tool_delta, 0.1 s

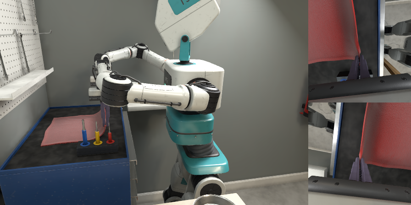R -286 405 1167, -2 100 -1, -97 -2 -25, 4. L -219 404 907, -2 100 0, 97 2 25, 4. Base. Camera 477, 0 32 95, 100 -1 0

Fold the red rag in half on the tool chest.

R498537468494500500496 L501464468507500500496 B500500500
